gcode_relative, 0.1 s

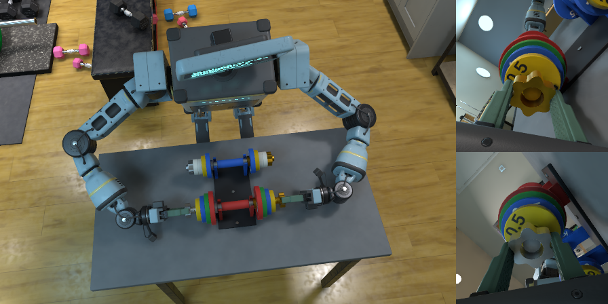R 490 -179 885, -1 100 1, -45 0 -89, 45. L 490 170 885, 1 -100 0, -40 0 -92, 45. Base. Camera 982 -53 2151, -49 3 -87, 11 99 -2

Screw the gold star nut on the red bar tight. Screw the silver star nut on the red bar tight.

T1 G91 G1 X0.0 Y0.0 Z0.0 A0.0 B-2.8 C-0.2 S35.3
T2 G91 G1 X0.1 Y-0.2 Z-0.4 A0.1 B2.8 C0.0 S35.2
